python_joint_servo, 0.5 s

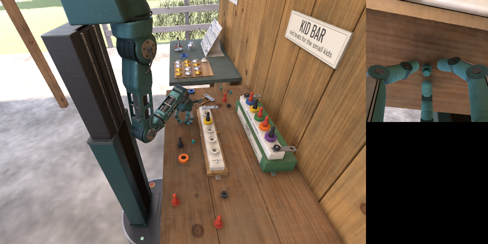R joints -56 -15 124 12 -72 162, 214 238 24, 0 0 -100, -27 -96 0, 35, tips 0 -23 152, 24 14 152, -23 13 152. Torso joints 754. Base. Camera 271 -649 747, -6 77 -64, 100 4 -5
arm.servo_j([-0.977, -0.257, 2.172, 0.214, -1.250, 2.823])
arm.gripper.move(0.035)
arm.move_thumb(0.000, -0.023, 0.152)
arm.move_index(0.024, 0.014, 0.152)
arm.move_middle(-0.023, 0.013, 0.152)
torso.move(0.754)
base.move(0.000, 0.000, 0.000)

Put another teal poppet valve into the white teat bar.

arm.servo_j([-0.981, -0.259, 2.172, 0.208, -1.248, 2.833])
arm.gripper.move(0.020)
arm.move_thumb(0.000, -0.014, 0.153)
arm.move_index(0.019, 0.011, 0.152)
arm.move_middle(-0.016, 0.009, 0.152)
